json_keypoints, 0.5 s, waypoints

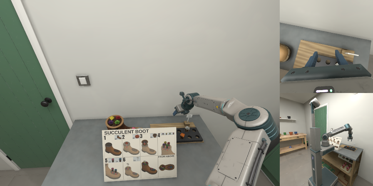R 710 -177 172, 42 13 -90, 30 -95 1, 59. Base. Camera 12 146 823, 83 -4 -55, -5 -100 0
{"arm": {"points": [659.9, -192.5, 280.1, 698.5, -139.7, 172.0, 722.3, -214.7, 172.5]}, "base": [0.0, 0.0, 0.000]}

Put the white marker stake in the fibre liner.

{"arm": {"points": [679.9, -285.6, 258.0, 733.1, -245.4, 150.8, 734.5, -324.2, 150.9]}, "base": [-0.1, 0.0, 0.000]}
